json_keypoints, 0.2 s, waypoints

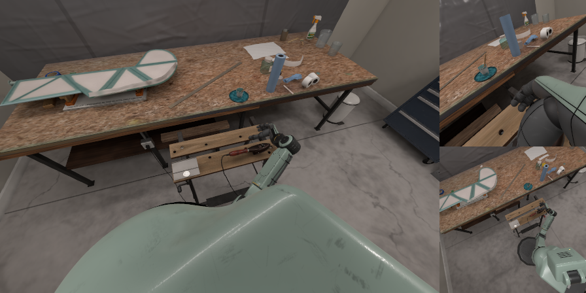R 327 -600 909, 75 21 -63, 14 -98 -15, 87, tips 19 3 149, 27 109 150, 5 109 150, -16 110 145. Base. Head -45 56. Camera 80 -51 1597, 39 -40 -83, -71 -70 0
{"arm": {"points": [237.4, -625.3, 985.0, 319.5, -548.0, 917.6, 334.7, -652.8, 901.1], "thumb": [19.3, 2.8, 148.6], "index": [27.2, 109.1, 150.0], "middle": [5.0, 109.1, 149.6], "ring": [-16.4, 109.8, 145.5]}, "base": [0.0, 0.0, 0.000], "head": [-0.789, 0.977]}

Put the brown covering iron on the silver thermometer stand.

{"arm": {"points": [236.7, -629.0, 988.5, 304.8, -548.2, 909.8, 331.3, -653.3, 900.0], "thumb": [19.3, 2.4, 148.6], "index": [27.2, 110.1, 150.0], "middle": [5.0, 110.8, 149.6], "ring": [-16.4, 110.8, 145.4]}, "base": [-0.1, 0.0, 0.000]}
